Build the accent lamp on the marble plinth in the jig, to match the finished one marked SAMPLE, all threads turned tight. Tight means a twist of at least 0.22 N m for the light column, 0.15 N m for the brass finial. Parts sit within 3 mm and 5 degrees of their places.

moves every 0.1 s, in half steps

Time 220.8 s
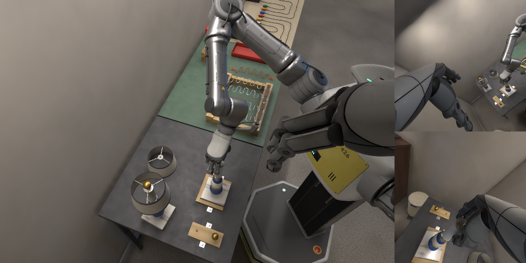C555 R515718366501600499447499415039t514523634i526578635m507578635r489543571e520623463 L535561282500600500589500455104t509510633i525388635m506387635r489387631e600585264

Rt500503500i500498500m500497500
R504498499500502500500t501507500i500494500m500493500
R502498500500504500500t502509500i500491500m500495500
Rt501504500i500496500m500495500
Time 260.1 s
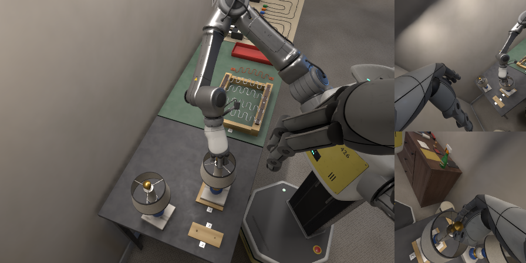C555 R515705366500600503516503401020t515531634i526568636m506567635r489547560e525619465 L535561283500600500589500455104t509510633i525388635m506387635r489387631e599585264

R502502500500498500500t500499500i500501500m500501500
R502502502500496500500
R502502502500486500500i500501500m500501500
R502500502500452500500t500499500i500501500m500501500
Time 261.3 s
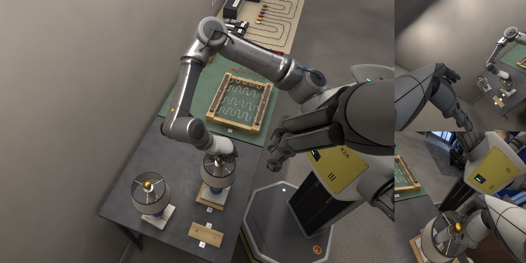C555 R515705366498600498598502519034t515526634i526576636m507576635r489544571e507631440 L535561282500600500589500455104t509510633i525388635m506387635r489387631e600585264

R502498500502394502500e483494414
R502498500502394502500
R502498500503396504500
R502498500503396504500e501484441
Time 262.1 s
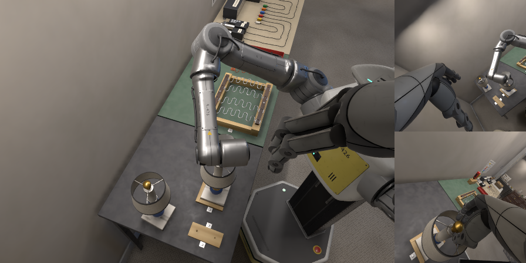C555 R515705366501600497492504600034t515526634i526576636m507576635r489544571e507623418 L535561282500600500589500455104t509510633i525388635m506387635r489387631e600585264

R500498502501394504500
R500498502500396502500
R500496500500394502500e512482542
R502496500498394502500
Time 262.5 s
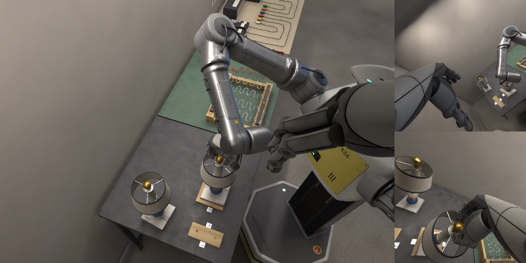C555 R515705366503600499418503557034t515526634i526576636m507576635r489544571e510619423 L535561282500600500589500455104t509510633i525388635m506387635r489387631e600585264

R502496502498394502500
R503498504498396500500
R502498502498396500500
R502496502498394500500
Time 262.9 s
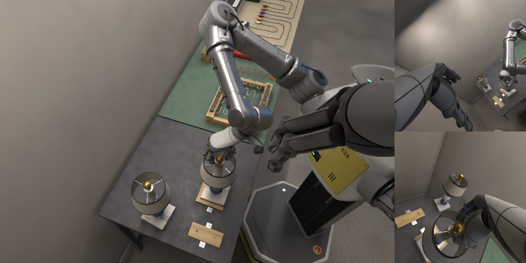C555 R515705366504600501401504484034t515526634i526576636m507576635r489544571e513620442 L535561282500600500589500455104t509510633i525388635m506387635r489387631e600585264

R502498502498394500500
R502498502496396501500
R502496502496406501500e539536594
R500496502496440501500
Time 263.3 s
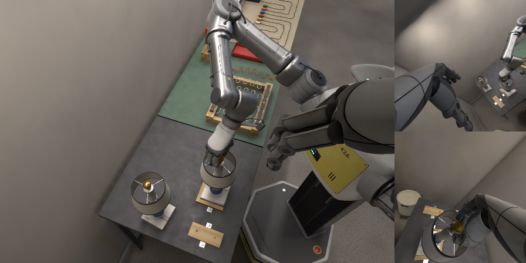C555 R515705366502600504431504428034t515526634i526576636m507576635r489544571e520627465 L535561283500600500589500455104t509510633i525388635m506387635r489387631e599585264

hold
R502498498
R502498498498500498500
hold
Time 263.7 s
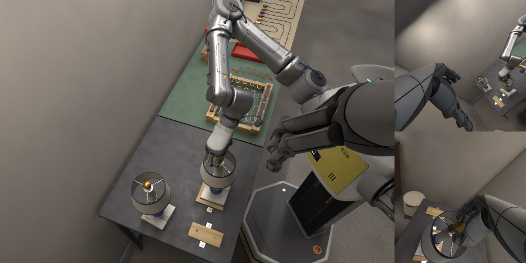C555 R515705366502600502439503421034t515526634i526576636m507576635r489544571e521629468 L535561282500600500589500455104t509510633i525388635m506387635r489387631e599585264

hold
R504498499500502500500t500501500i500498500
R504498499500504500500t501504500i500494500m500496500
R502498500500504500500t501507501m500492501
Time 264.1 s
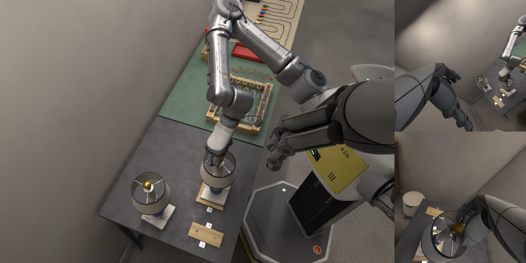C555 R515705366502600502438503422031t515527634i526573636m507575635r489544571e521629468 L535561283500600499589500455104t509510633i525388635m506387635r489387631e599585264

R502498500500504500500i500494500m500491501
R502498500500506500500t501504500i500494500m500496500
R502498500500508500500i500499500
R504500499500518500500t501509497i499497499m499497498r500500499
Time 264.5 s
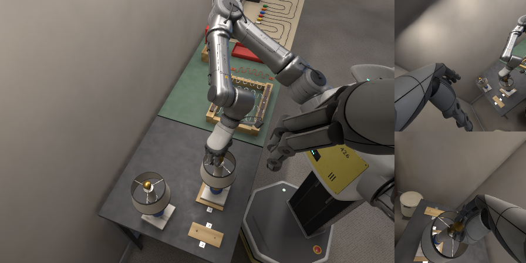C555 R515705366502600502433503426022t515530635i526569636m507569636r489544571e521628467 L535561283500600500589500455104t509510633i525388635m506387635r489387631e599585264

R504500499500536500500t501515496i499495498m499494498r500500497
R504498499500566500500t501514496
R502498498502594500500t501514496i499494498m500494498r500500497e462462397
R502498498502608502500t501515496i499492498m500493497r500500497
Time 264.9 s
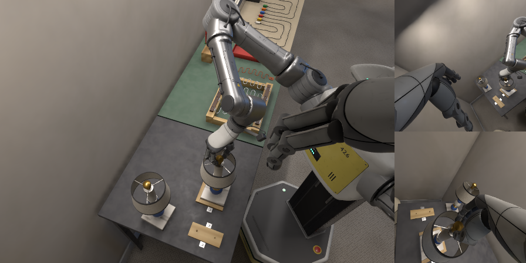C555 R515705366504600500408504461020t516532634i526569636m506568635r489544568e516624455 L535561283500600499589500455104t509510633i525388635m506387635r489387631e599585264

R502498498502612502500t501516495r500500497
R502498498502612502500t501516495r500501497e468482370
R502498500504612501500t501516495r500501497
R502498500504610501500t501516496r500501497
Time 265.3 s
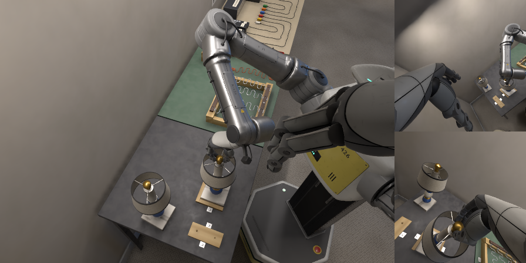C555 R515705366503600498413504549020t515532634i526568636m506568635r489545563e510620430 L535561282500600500589500455104t509510633i525388635m506387635r489387631e599585264

R502498502502610500500t501517495r500501497e489508423
R502498502502610500500t501516495e500490439
R502498502502612500500t501516495r500501498
R500498500502612500500t501516495e491512477
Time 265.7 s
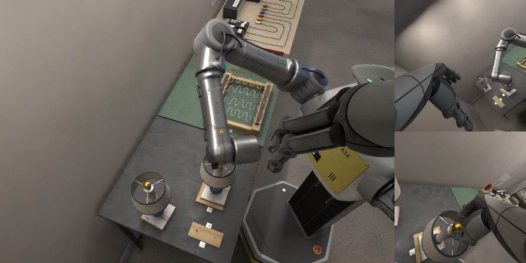C555 R515705366500600497476503597020t516532634i526568636m507568635r489546560e509620418 L535561282500600500589500455104t509510633i525388635m506387635r489387631e600585264

R500498502500610500500t501516495i498492497
R500498502500610500500t501516495
R500498502500610498500t501515495e491522526
R500498502500612498500t501515496
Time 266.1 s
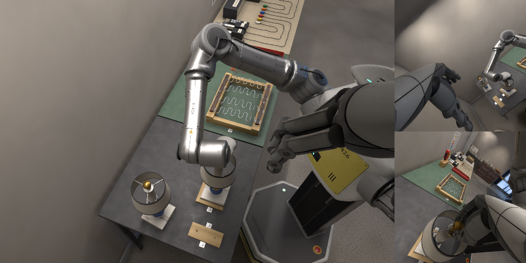C555 R515705366498600498553502585020t516532634i526569635m506568635r489546560e507624419 L535561282500600500589500455104t509510633i525388635m506387635r489387631e600585264

R503498504498612500500t500515496
R503498504498610500500t500515496
R502496502498612498500t500516496
R502496502498612498500t500516496
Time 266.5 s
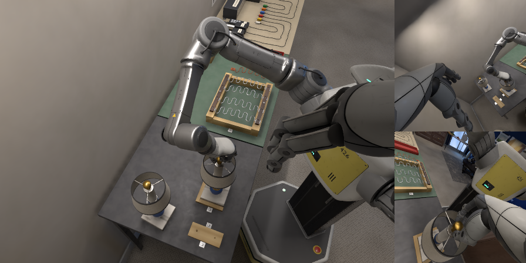C555 R515705366497600500598503520020t515532634i526568635m506568635r489546560e507627433 L535561282500600500589500455104t509510633i525388635m506387635r489387631e600585264

R502498502498612498500t500516496
R502498502498612500500t500516495
R502496502498610500500t500516495
R502496502498610500500t500516495m500494498e547484583
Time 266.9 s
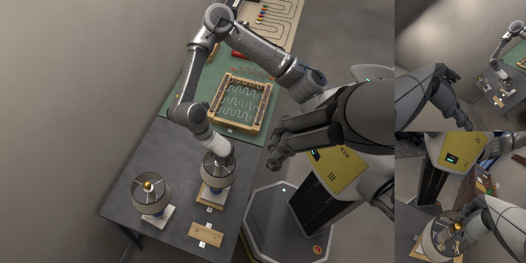C555 R515705366497600503587504451020t515532634i525568635m506568635r489546560e513627451 L535561282500600500589500455104t509510633i525388635m506387635r489387631e600585264

R502496502498612498500t500516495
R502496502496612501500t500516495
R502496502496604501500t500516496e550468545
R504496499496566501500t500516496
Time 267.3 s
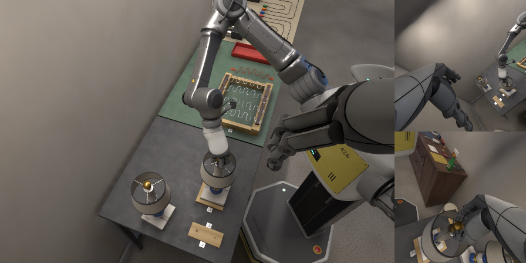C555 R515705366500600503520503402020t516532634i526569635m507568635r489546560e523620464 L535561283500600500589500455104t509510633i525388635m506387635r489387631e600585264

R504496499t500515496
Rt500516495
R502496500500502500500t499516495
R504496499t499516495
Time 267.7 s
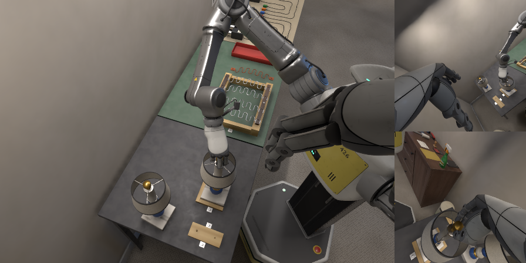C555 R515705366500600503515503401020t516532634i526569635m507568635r489546560e525619465 L534561283500600500589499455104t509510633i525388635m506387635r489387631e599585264

Rt499510497i499494498m500496498
Rt499511497
Rt499513496m500495498
R504496499500498500500t499507498i499497499m500497499
Rt500501500i500500501m500500501
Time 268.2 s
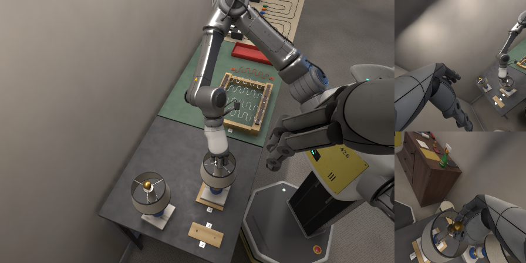C555 R515705366500600503516503401021t515532634i525569635m507568635r489546560e525618465 L535561283500600500589500455104t509510633i525388635m506387635r489387631e600585264

R504496499500498500500t500499500i500501500m500501500
R504498499500496500500
R504498499500474500500t500500499i500501499m500501499
R502500502500434500500t500499500i500502500m500502500
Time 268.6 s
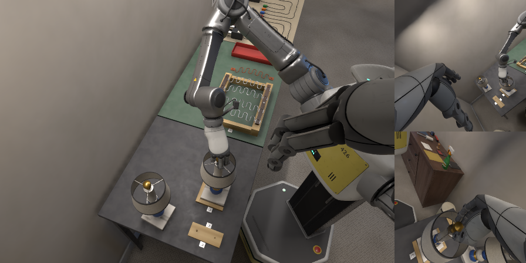C555 R515705366500600503520503402024t515530635i525570635m507569635r489546560e524620465 L535561283500600500589500455104t509510633i525388635m506387635r489387631e600585264

R500500502500406500500t499496500i500505500m500506500r500500501
R500500500500396500500t499495500i500505500r500498505
R504500497500394500500t499497500r500497507
R506500499502394500500r500498507
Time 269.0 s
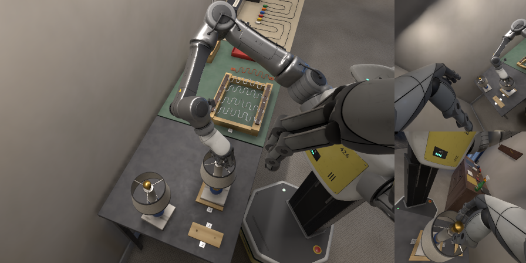C555 R515705366497600501582503443034t514525634i526575635m507575635r489544565e514629455 L534561283500600499589499455104t509510633i525388635m506387635r489387631e599585264

R504498499502394500500r500499506e455512407
R504498499502394500500
R502498500502394502500
R502500500502394502500r500500501e478498409
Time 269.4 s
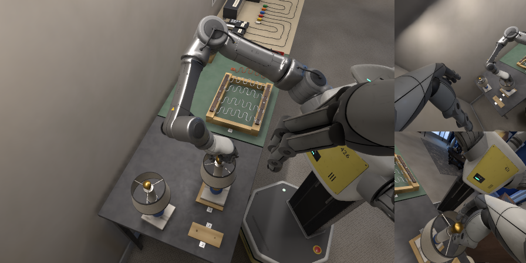C555 R515705366497600498598503517034t514525634i526576635m507576635r489543571e506631438 L535561282500600500589500455104t509510633i525388635m506387635r489387631e600585264

R502500500502394502500
R502498502502394502500
R502498502503394504500e497488433
R502498502503394504500
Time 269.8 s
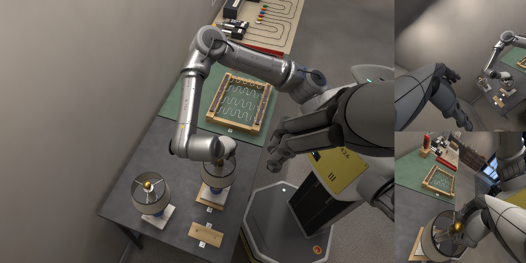C555 R515705366499600497566503575034t514525634i526576635m507576635r489543571e505629424 L535561282500600500589500455104t509510633i525388635m506387635r489387631e600585264

R502498500503394504500e515460450
R500498500502394502500e521450461
R500496502502394502500
R500498502500394502500
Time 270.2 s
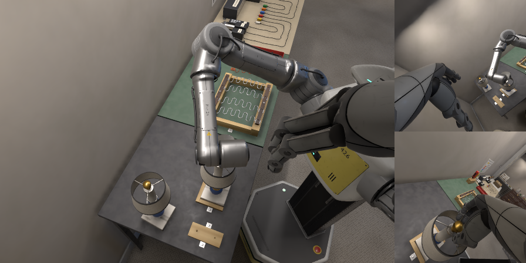C555 R515705366501600497484503599034t514525634i526576635m507576635r489543571e508622417 L535561282500600500589500455104t509510633i525388635m506387635r489387631e600585264

R500498502500394502500e513478516
R500498502500394502500
R500498502498394502500
R502498502498394502500e513490569
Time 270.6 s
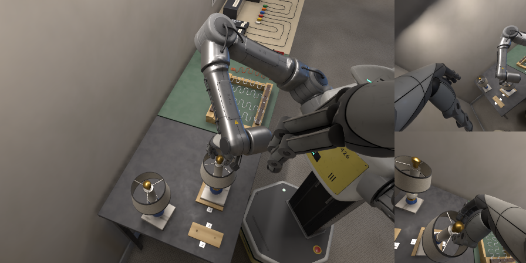C555 R515705366503600498426503567034t514525634i526576635m507576635r489543571e510618424 L535561282500600500589500455104t509510633i525388635m506387635r489387631e599585264

R502498502498394502500e511504589
R502496502498396500500
R501498504498396500500
R501498504498394500500
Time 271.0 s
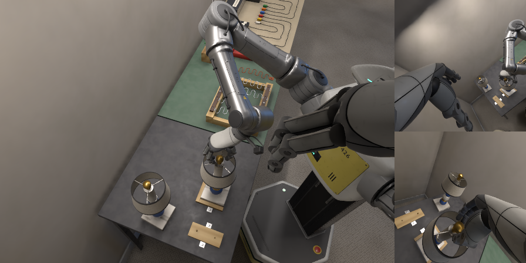C555 R515705366503600501401504486034t514525634i526576635m507576635r489543571e513620445 L535561282500600500589500455104t509510633i525388635m506387635r489387631e600585264

R502498502498394500500e538536623
R502498502496398501500
R502498502496418501500
R500498502496456499500
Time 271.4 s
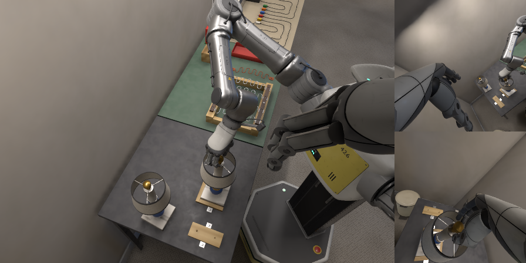C555 R515705366501600503434503425034t514525634i526576635m507576635r489543571e520628466 L535561283500600500589500455104t509510633i525388635m506387635r489387631e600585264

hold
R502498498
hold
Rt501504500i500498501m500497500
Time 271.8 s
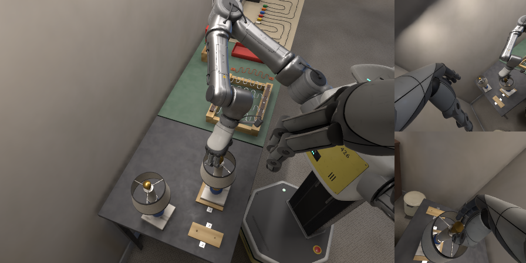C555 R515705366502600502438503421034t514525634i526576635m507576635r489543571e521629468 L535561282500600500589500455104t509510633i525388635m506387635r489387631e599585264

R502498502498502500500t501506500i500495501m500493500
R502498502500504500500t501506500i500492500m500495500
R502500500500504500500t501505500m500495500
R502500498500504502500t501504500i500495500m500498500
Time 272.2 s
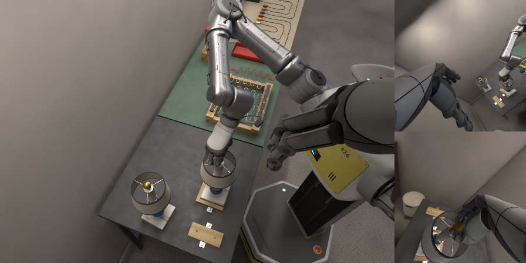C555 R515705366502600502437503423023t515530635i526569636m507570636r489543571e521629468 L535561283500600499589500455104t509510633i525388635m506387635r489387631e600585264

R502498500500506502500t500505498i500497499m500498499
R504498499500512500500t501512496i499495498m500496498r500501497
R504500499500524500500t502517495i499493497m500494497r500500497e491486477
R502498500500548500500t501516496r500500497
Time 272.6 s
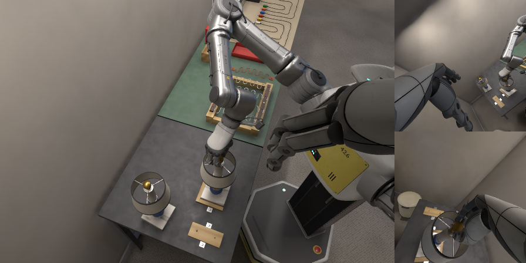C555 R515705366502600502429503429020t515532634i526568635m507568635r489544569e520627465 L535561283500600499589500455104t509510633i525388635m506387635r489387631e599585264

R504498499502578500500t501516496m500494498r500500497
R502498498502602500500t501515496i498492498r500500497e459464386
R502498498502610502500t501514496r500501497
R502498498502610502500t501515496r500501497
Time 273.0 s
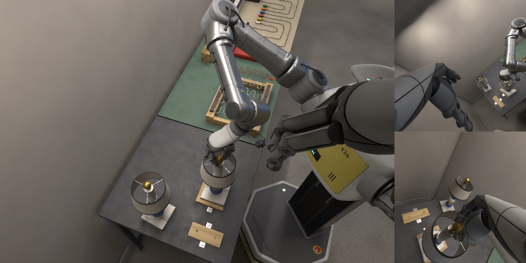C555 R515705366504600499401504488020t516532634i526568635m507568635r489544565e514621446 L535561282500600500589500455104t509510633i525388635m506387635r489387631e599585264

R502498498502610502500t501515496r500501497e472488377
R502498500502612502500t501515496r500501497
R502498500502610502500t501515495e482506410
R502498500502610500500t501515495r500501498e490504429
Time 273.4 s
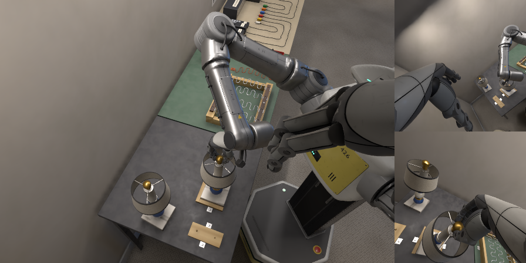C555 R515705366502600497417504556020t516532634i526568635m507568635r489545562e509620424 L535561282500600500589500455104t509510633i525388635m506387635r489387631e599585264

R502498500502610500500t501515496r500501499e499494443
R502498500502612500500t501515496e497502464
R502498502500612500500t501515496
R502498502500610498500t501514496e489524504
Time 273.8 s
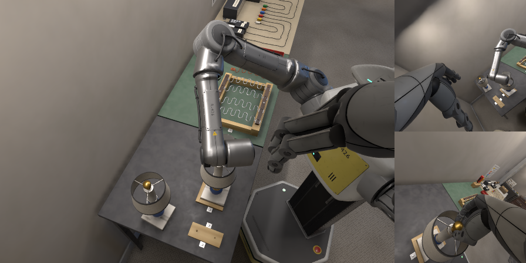C555 R515705366499600497494503600020t516533634i526569636m507569635r489546560e509621416 L535561282500600500589500455104t509510633i525388635m506387635r489387631e600585264

R502498502500610498500t501514496
R502498502500610498500t501514496
R502498502500610500500t501514496e493520546
R502498502498610500500t501515496
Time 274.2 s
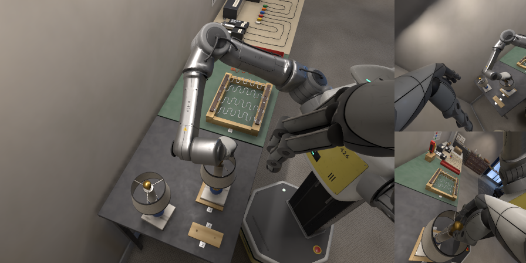C555 R515705366498600499568502573020t516533634i526569636m507569635r489546560e507625423 L535561282500600500589500455104t509510633i525388635m506387635r489387631e600585264

R504498501498610500500t501515496
R502498502498610498500t501515496
R502498502498610498500t501515496
R504498501498610500500t501515496
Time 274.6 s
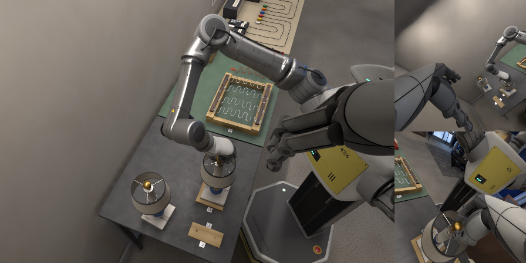C555 R515705366497600501600503501020t516532634i526568635m507568635r489546560e508627439 L535561282500600500589500455104t509510633i525388635m506387635r489387631e600585264

R504498499498610500500t501515496
R504498499496610501500t501515495
R504498499496610501500t501516495e549482582
R502498500498610500500t501516495
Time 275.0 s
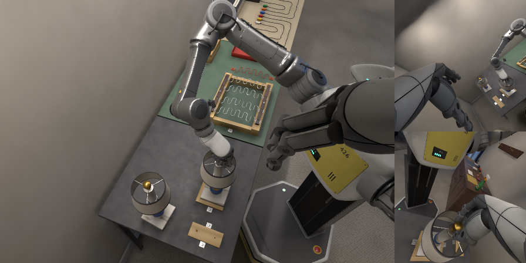C555 R515705366498600503576503435020t515532634i526568635m507568635r489546560e516625457 L535561283500600500589500455104t509510633i525388635m506387635r489387631e600585264

R502498500498610502500t501516495i499493498e553468555
R504496499496588503500t501516495e540478539
R504496499496546501500t501515495
Rt501516495
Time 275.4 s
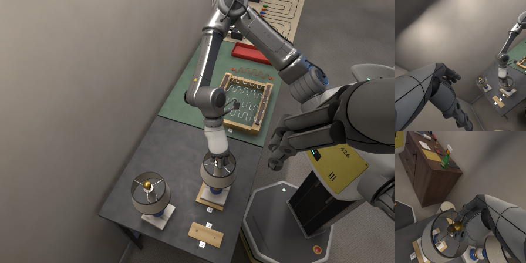C555 R515705366500600503516503401020t515532634i526568635m507568635r489546560e524620465 L535561283500600499589500455104t509510633i525388635m506387635r489387631e600585264

Rt501516496
Rt500513496i499494498m500496498
Rt500507498i499497499m500498499
R504496499500498502500t500501500i500499500m500499500
